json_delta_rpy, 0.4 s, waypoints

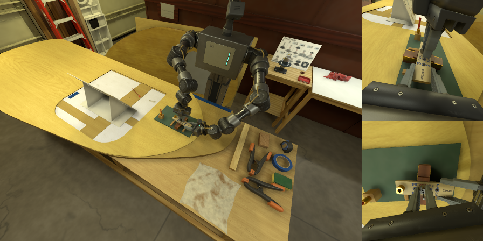R 612 -17 87, 0 0 -100, -17 99 0, 14. L 620 38 66, -11 -90 -43, -99 12 0, 37. Base. Camera 1210 290 892, -56 -29 -77, -51 86 4

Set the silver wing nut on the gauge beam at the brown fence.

{"right": {"position": {"x": 1.0, "y": -0.9, "z": -2.2}, "rotation": {"roll": 0.1, "pitch": 0.0, "yaw": -7.8}, "grip": 0.39}, "left": {"position": {"x": 0.3, "y": 0.0, "z": -0.3}, "rotation": {"roll": -0.1, "pitch": 0.1, "yaw": -0.1}, "grip": 0.23}}
